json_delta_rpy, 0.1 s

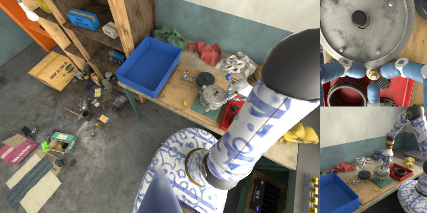R 438 4 136, -4 15 -99, 89 -44 -11, 23, tips 0 -20 132, 17 10 132, -16 10 133. Base. Camera -8 180 710, 35 19 -92, 48 -88 0

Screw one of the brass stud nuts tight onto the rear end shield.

{"arm": {"position": {"x": 0.2, "y": 0.3, "z": 0.6}, "rotation": {"roll": 0.3, "pitch": -1.9, "yaw": 12.6}}}
